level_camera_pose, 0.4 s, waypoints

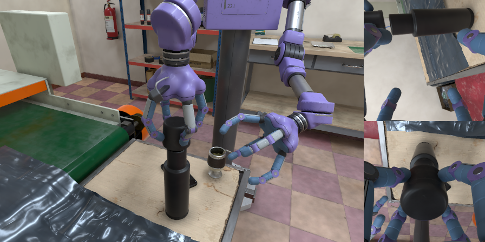R -12 316 512, 0 100 0, -43 0 90, 65, tips 0 -43 177, 43 0 177, 0 42 177, -43 -1 177. L 167 399 526, -88 35 -32, -1 67 75, 140, tips 0 80 179, 79 0 179, 0 -79 179, -79 0 179. Camera 619, 0 49 87, 100 -1 0
R497579378500600500457500590065t500500500i500500500m500500500r500500500 L542600381412535468499567575140t500500500i500500500m500500500r500500500

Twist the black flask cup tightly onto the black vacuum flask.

R497583378500600500457500590050t500528486i459498479m499460479r541501478
